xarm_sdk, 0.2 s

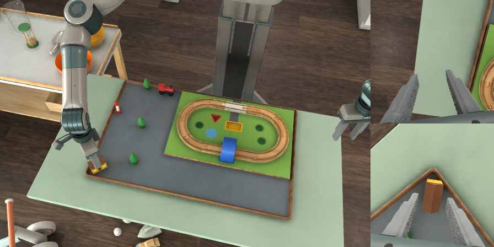R 683 -451 85, 0 0 -100, -73 -69 0, 53. L 444 420 168, 0 0 -100, 29 -96 0, 52. Base. Camera 1173 9 1203, -53 -12 -84, -22 98 -1
right.set_servo_cartesian([682.5, -450.9, 84.6, 179.8, 0.0, -46.7])
right.set_gripper_position(349)
left.set_servo_cartesian([443.6, 419.5, 167.7, 179.9, 0.0, 16.9])
left.set_gripper_position(346)
base.move(0.0, 0.0, 0.0)

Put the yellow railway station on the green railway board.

right.set_servo_cartesian([681.6, -451.2, 66.3, 179.8, 0.0, -46.7])
left.set_servo_cartesian([443.6, 419.4, 167.7, 179.9, 0.0, 16.9])
